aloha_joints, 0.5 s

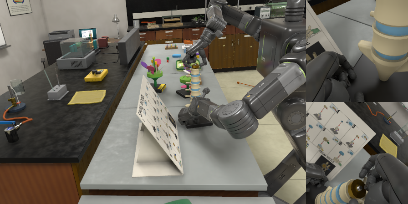R joints 121 46 -108 136 71 -73 86, 365 -119 288, 0 -1 -100, 99 16 -1, 26, tips 16 18 107, 16 75 108, 7 43 71, -10 40 62, -22 40 56. L joints 57 28 -93 99 42 -32 66, 388 -70 18, -25 -43 -87, -87 50 0, 14, tips 17 -26 106, 17 -68 108, 6 -43 74, -10 -40 66, -22 -39 59. Torso joints 388. Base. Camera 443 1063 638, 11 -91 -40, -99 -9 -7
[1.003, 0.483, -1.626, 1.722, 0.729, -0.567, 1.147, 0.15, 0.017, -0.026, 0.106, 0.017, -0.068, 0.108, 0.006, -0.043, 0.074, -0.010, -0.040, 0.066, -0.022, -0.039, 0.059, 2.107, 0.794, -1.880, 2.378, 1.236, -1.272, 1.493, 0.27, 0.016, 0.018, 0.107, 0.016, 0.075, 0.108, 0.007, 0.043, 0.071, -0.010, 0.040, 0.062, -0.022, 0.040, 0.056, 0.388, 0.000, 0.000, 0.000]

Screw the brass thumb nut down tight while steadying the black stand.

[1.001, 0.482, -1.629, 1.719, 0.732, -0.567, 1.146, 0.15, 0.017, -0.025, 0.107, 0.016, -0.069, 0.109, 0.006, -0.043, 0.075, -0.010, -0.040, 0.066, -0.021, -0.039, 0.060, 1.999, 0.988, -1.832, 2.199, 1.721, -0.883, 0.162, 0.26, 0.016, 0.019, 0.106, 0.016, 0.075, 0.108, 0.007, 0.043, 0.074, -0.010, 0.040, 0.066, -0.022, 0.040, 0.059, 0.387, 0.000, 0.000, 0.000]
